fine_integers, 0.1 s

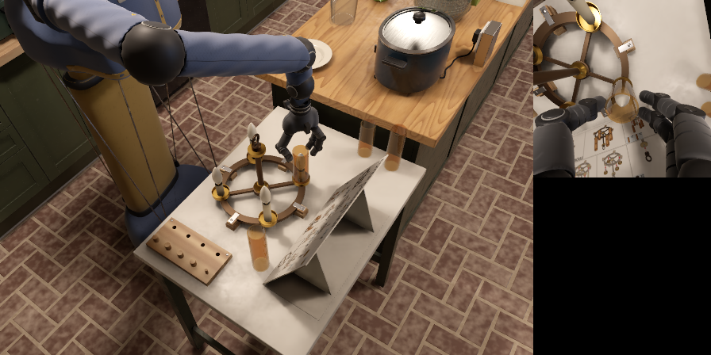R 740 -91 169, -1 -1 -100, 60 80 -1, 54, tips 0 -39 176, 15 37 178, -15 38 178. Base. Camera 1180 -1000 1255, -34 54 -77, 88 46 -7
74010,-9060,16907,-9856,-29777,168,5390,0,-3893,17636,1517,3736,17790,-1517,3757,17835,0,0,0

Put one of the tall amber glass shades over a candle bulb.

74137,-8948,20766,-9857,-29775,170,5409,0,-3842,17645,1517,3754,17786,-1517,3707,17830,4,6,5
